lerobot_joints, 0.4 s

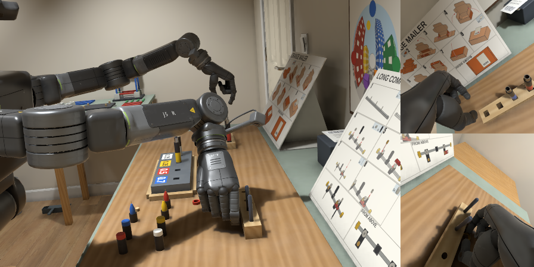R joints 94 29 -94 70 58 -106 128, 612 -291 18, 8 -2 -100, 2 -100 2, 5, tips 17 32 106, 18 59 108, 6 44 70, -10 40 62, -21 40 56. L joints 97 51 -74 74 72 -72 23, 644 355 139, 0 0 -100, -100 0 0, 13, tips 15 -27 125, 15 -67 125, 6 -43 74, -10 -40 66, -21 -39 60. Torso joints 229. Base. Camera 581 -996 371, -2 97 -24, 100 0 -10
{"right_j1.pos": 94.4, "right_j2.pos": 29.2, "right_j3.pos": -93.8, "right_j4.pos": 70.0, "right_j5.pos": 57.7, "right_j6.pos": -106.0, "right_j7.pos": 128.0, "right_grip.pos": 5, "right_thumb_x.pos": 17.4, "right_thumb_y.pos": 32.0, "right_thumb_z.pos": 105.9, "right_index_x.pos": 18.1, "right_index_y.pos": 59.4, "right_index_z.pos": 107.8, "right_middle_x.pos": 6.3, "right_middle_y.pos": 43.7, "right_middle_z.pos": 69.6, "right_ring_x.pos": -9.9, "right_ring_y.pos": 40.1, "right_ring_z.pos": 62.1, "right_little_x.pos": -21.4, "right_little_y.pos": 40.0, "right_little_z.pos": 56.3, "left_j1.pos": 97.1, "left_j2.pos": 50.8, "left_j3.pos": -74.5, "left_j4.pos": 74.1, "left_j5.pos": 72.0, "left_j6.pos": -71.8, "left_j7.pos": 23.0, "left_grip.pos": 14, "left_thumb_x.pos": 15.2, "left_thumb_y.pos": -26.8, "left_thumb_z.pos": 124.8, "left_index_x.pos": 15.2, "left_index_y.pos": -67.0, "left_index_z.pos": 125.4, "left_middle_x.pos": 6.2, "left_middle_y.pos": -43.2, "left_middle_z.pos": 73.7, "left_ring_x.pos": -9.8, "left_ring_y.pos": -40.1, "left_ring_z.pos": 66.0, "left_little_x.pos": -21.5, "left_little_y.pos": -38.6, "left_little_z.pos": 59.8, "t1.pos": 228.6, "forward.pos": 0.0, "left.pos": 0.0, "turn_left.pos": 0.0}

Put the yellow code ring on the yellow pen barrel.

{"right_j1.pos": 98.5, "right_j2.pos": 28.5, "right_j3.pos": -95.3, "right_j4.pos": 83.0, "right_j5.pos": 60.4, "right_j6.pos": -106.6, "right_j7.pos": 127.2, "right_grip.pos": 2, "right_thumb_x.pos": 17.3, "right_thumb_y.pos": 32.4, "right_thumb_z.pos": 105.4, "right_index_x.pos": 18.2, "right_index_y.pos": 56.5, "right_index_z.pos": 106.6, "right_middle_x.pos": 6.3, "right_middle_y.pos": 43.7, "right_middle_z.pos": 68.6, "right_ring_x.pos": -9.9, "right_ring_y.pos": 41.1, "right_ring_z.pos": 61.1, "right_little_x.pos": -21.4, "right_little_y.pos": 40.0, "right_little_z.pos": 55.3, "left_j1.pos": 96.9, "left_j2.pos": 50.8, "left_j3.pos": -74.5, "left_j4.pos": 74.1, "left_j5.pos": 72.0, "left_j6.pos": -71.7, "left_j7.pos": 23.0, "left_grip.pos": 13, "left_thumb_x.pos": 15.3, "left_thumb_y.pos": -26.9, "left_thumb_z.pos": 124.8, "left_index_x.pos": 15.1, "left_index_y.pos": -66.7, "left_index_z.pos": 125.3, "left_middle_x.pos": 6.6, "left_middle_y.pos": -43.6, "left_middle_z.pos": 73.2, "left_ring_x.pos": -9.9, "left_ring_y.pos": -40.1, "left_ring_z.pos": 65.8, "left_little_x.pos": -21.2, "left_little_y.pos": -38.8, "left_little_z.pos": 59.1, "t1.pos": 229.5, "forward.pos": 0.0, "left.pos": 0.1, "turn_left.pos": 0.0}
